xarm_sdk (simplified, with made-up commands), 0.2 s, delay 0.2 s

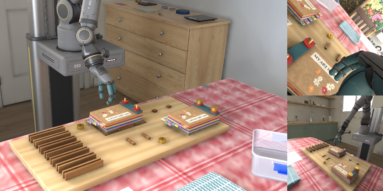R 450 -74 106, 0 0 -100, 100 4 0, 39, tips 13 12 105, 20 64 106, 5 64 106. Base. Camera 1417 -648 600, -73 56 -39, 59 81 4
arm.set_servo_cartesian([450.3, -73.7, 106.1, -180.0, 0.1, 92.4])
arm.set_gripper_position(412)
arm.move_thumb(12.9, 12.4, 104.6)
arm.move_index(20.1, 64.2, 105.7)
arm.move_middle(5.0, 64.1, 105.6)
base.move(0.0, 0.0, 0.0)

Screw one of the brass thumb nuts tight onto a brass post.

arm.set_servo_cartesian([454.9, -133.8, 107.2, -180.0, 0.1, 97.9])
arm.set_gripper_position(315)
arm.move_thumb(12.9, 20.1, 103.7)
arm.move_index(20.1, 59.2, 104.7)
arm.move_middle(5.0, 59.1, 104.6)
base.move(0.2, -0.1, 0.0)
